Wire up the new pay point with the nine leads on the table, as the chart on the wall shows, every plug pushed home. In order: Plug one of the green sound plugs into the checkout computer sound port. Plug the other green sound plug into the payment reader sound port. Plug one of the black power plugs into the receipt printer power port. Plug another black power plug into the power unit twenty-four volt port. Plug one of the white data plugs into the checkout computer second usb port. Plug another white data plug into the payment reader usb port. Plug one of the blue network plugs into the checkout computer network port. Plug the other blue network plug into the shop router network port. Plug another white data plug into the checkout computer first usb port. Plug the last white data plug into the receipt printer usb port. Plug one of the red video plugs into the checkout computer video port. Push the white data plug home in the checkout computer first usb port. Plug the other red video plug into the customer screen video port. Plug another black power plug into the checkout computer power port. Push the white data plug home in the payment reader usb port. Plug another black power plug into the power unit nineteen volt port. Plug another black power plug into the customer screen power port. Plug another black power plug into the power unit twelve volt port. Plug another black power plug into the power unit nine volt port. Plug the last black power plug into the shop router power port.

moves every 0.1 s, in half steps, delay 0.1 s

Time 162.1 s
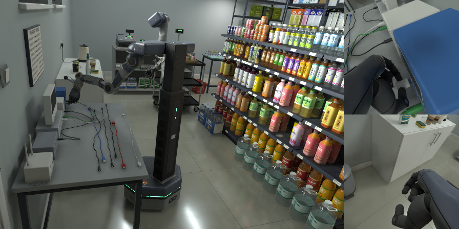C521 R456644841477594475425500567013t517527606i517567607m507544574r490540566l479539560e505648784 L316675701465593488471501596004t517467606i518439608m507455563r490457556l478458551e398634705

L481496499
L480496498
L478496496
L480496498
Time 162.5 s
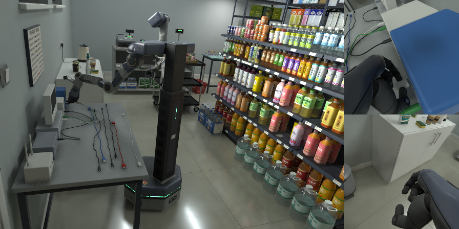C521 R456644840477594475425500567013t517527606i517567607m507544574r490540566l479539560e505648784 L315675701465593488471501596004t518467606i518439608m507455563r490457556l478458551e397633705

L481496499
L484494498
Lt503477485i506524483
hold
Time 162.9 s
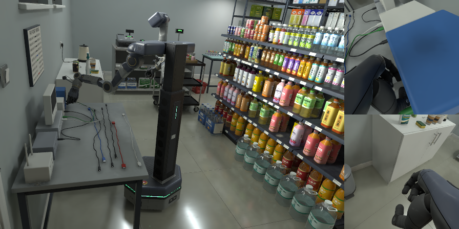C521 R456644840477594475425500567013t517527606i517567608m507544574r490540566l479539560e505648784 L314675700465593488471501596004t518467606i518439608m507455563r490457556l478458551e396632705

hold
hold
hold
L496496502
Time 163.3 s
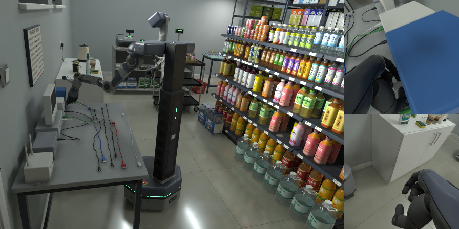C521 R456644840477594475425500567013t517527606i517567607m507544574r490540566l479539560e505648784 L314675700465593488471501596004t517466606i518439608m507455563r490457556l478458551e396632705

L500496503e502504494
L505496504e502502494
L506496505
L506496505
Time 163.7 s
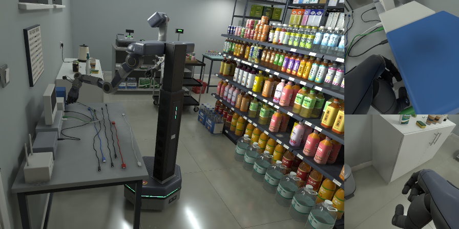C521 R456644840478594475425500567013t517527606i517567608m507544574r490540566l479539560e505648784 L314675700464593489471501596004t517467606i518439609m507455563r490457556l478458551e397633704

hold
hold
hold
hold
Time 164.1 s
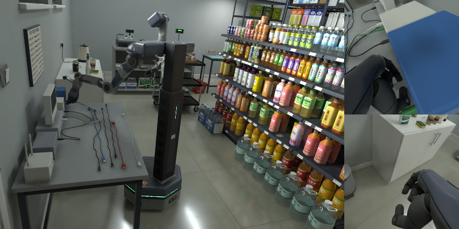C521 R456644840478594475425500567013t517527606i517567607m507544574r490540566l479539560e505648784 L314675700464593489471501596004t519467606i518440608m507455563r490457556l478458551e397633704

hold
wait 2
L497498500
L493498500t501482489i504518488
L491496499t500494497i501507497
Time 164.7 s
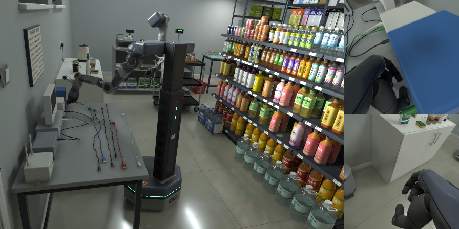C521 R456644840477594475425500567013t517527606i517567607m507544574r490540566l479539560e505648784 L315675700465593488471501596004t518466606i518440608m507455563r490457556l478458551e397633704

Lt500501500i500499500
Lt501503500i500498500
L494498501t501504500i500497499
Lt501505500i500497499
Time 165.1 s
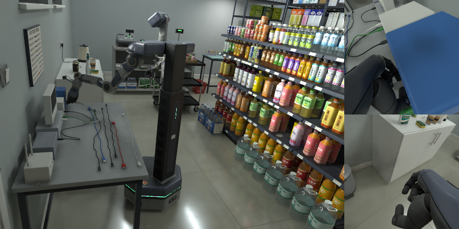C521 R456644840478594475425500567013t517527606i517567607m507544574r490540566l479539560e505648784 L313675700464593489472501596007t518468606i518437609m507455563r490457556l478458551e396632704

Lt499506500i499495499m500501505r500501502l500501504
Lt499507502m500501506r500502506l500501503
Lt498507502i500498500m500500506r500501504l501502506
Lt498507501m500500506l500501503
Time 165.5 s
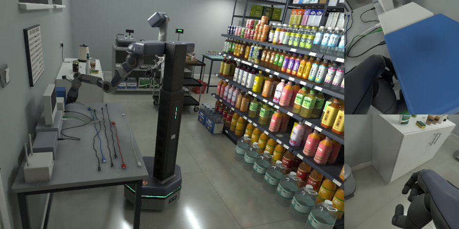C521 R456644840477594475425500567013t517527606i517567607m507544574r490540566l479539560e505648784 L313675700464593489471501596012t519471606i517432608m507456568r490459560l478459554e396632704

L503500502t498506501i500501500m500500505r500500502l500500503
L506490505t498506501m500500504l500500502
L513478507t498506501r500500502
L520466507t499501500r500500502
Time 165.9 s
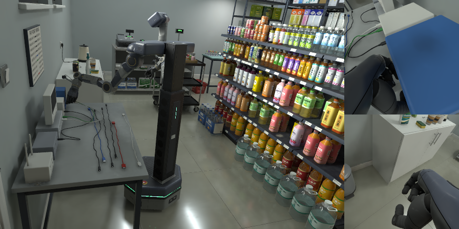C521 R456644840478594475426500567013t517527606i517567607m507544574r490540566l479539560e505648784 L314673701464593489472500596017t517477607i517433608m507456573r490459563l478460558e397633704

L524464505t500497500r500500502l501500501
L516478502t501495500r500500502
hold
L501498498r500501501l500501501
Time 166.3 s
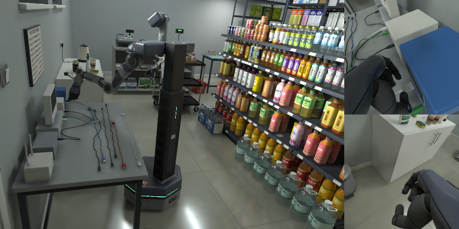C521 R456644840477594475425500567013t517527606i517567607m507544574r490540566l479539560e505648784 L317668701464593489472501596015t517474607i517433608m507456574r490459565l479460559e398634704

Lr500501501
L501502498t500501500i500499500
L502518494503496500500
L501532488506494499500
